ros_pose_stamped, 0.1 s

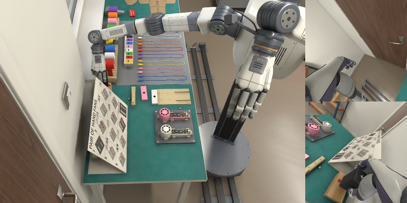R 272 -752 188, 0 -1 -100, 86 52 -1, 46, tips 15 16 124, 23 76 126, 6 76 125, -10 40 66, -22 39 59. L 597 -68 758, 0 0 -100, -100 0 0, 96, tips 15 12 123, 21 -106 124, 4 -106 125, -13 -107 122, -28 -104 102. Base. Camera 1110 -102 1342, -55 -23 -80, -41 91 2
right_pose: {position: {x: 0.2722, y: -0.7523, z: 0.1883}, orientation: {x: 0.491, y: 0.871, z: -0.004, w: 0.002}}
right_gripper: {position: 0.0456}
right_thumb: {thumb_x: 0.0149, thumb_y: 0.0158, thumb_z: 0.1245}
right_index: {index_x: 0.0234, index_y: 0.0762, index_z: 0.1255}
right_middle: {middle_x: 0.0058, middle_y: 0.0764, middle_z: 0.1251}
right_ring: {ring_x: -0.0102, ring_y: 0.0400, ring_z: 0.0660}
right_little: {little_x: -0.0215, little_y: 0.0391, little_z: 0.0594}
left_pose: {position: {x: 0.5972, y: -0.0680, z: 0.7577}, orientation: {x: 0.707, y: -0.707, z: 0.000, w: 0.000}}
left_gripper: {position: 0.0960}
left_thumb: {thumb_x: 0.0150, thumb_y: 0.0120, thumb_z: 0.1231}
left_index: {index_x: 0.0211, index_y: -0.1056, index_z: 0.1242}
left_middle: {middle_x: 0.0040, middle_y: -0.1062, middle_z: 0.1253}
left_ring: {ring_x: -0.0126, ring_y: -0.1069, ring_z: 0.1215}
left_little: {little_x: -0.0282, little_y: -0.1044, little_z: 0.1022}
base: {forward: 0.0000, left: 0.0000, turn_left: 0.000}

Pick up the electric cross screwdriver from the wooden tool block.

right_pose: {position: {x: 0.2723, y: -0.7524, z: 0.1883}, orientation: {x: 0.491, y: 0.871, z: -0.004, w: 0.002}}
right_gripper: {position: 0.0377}
right_thumb: {thumb_x: 0.0149, thumb_y: 0.0190, thumb_z: 0.1245}
right_index: {index_x: 0.0234, index_y: 0.0712, index_z: 0.1255}
right_middle: {middle_x: 0.0068, middle_y: 0.0724, middle_z: 0.1251}
right_ring: {ring_x: -0.0103, ring_y: 0.0400, ring_z: 0.0662}
right_little: {little_x: -0.0211, little_y: 0.0391, little_z: 0.0598}
left_pose: {position: {x: 0.5973, y: -0.0681, z: 0.7576}, orientation: {x: 0.707, y: -0.707, z: 0.000, w: 0.000}}
base: {forward: -0.0001, left: -0.0001, turn_left: 0.000}
